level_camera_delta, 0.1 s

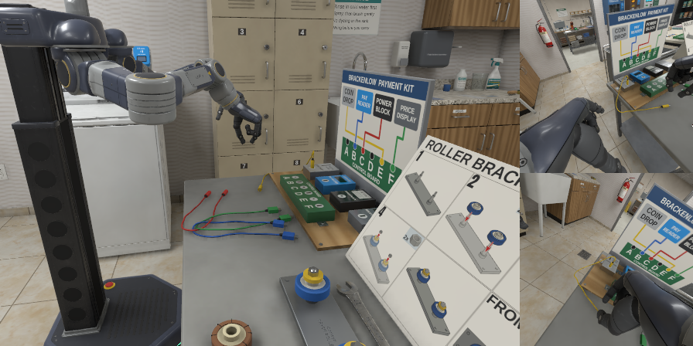R -38 274 1035, -4 99 15, 98 1 22, 5, tips 16 32 123, 16 61 124, 6 43 72, -10 40 65, -21 39 58. L -98 247 1272, 1 88 -47, -100 0 -2, 72, tips 15 12 123, 15 -106 124, 6 -44 75, -10 -40 66, -21 -39 60. Base. Camera 426, 0 35 94, 100 0 0

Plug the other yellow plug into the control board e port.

R511517492476511495508t500495501i499505501m499500502r500500502l500499501 L500500500500500500499t500500500i500500500m500501501r500500500l500500500 B500500500
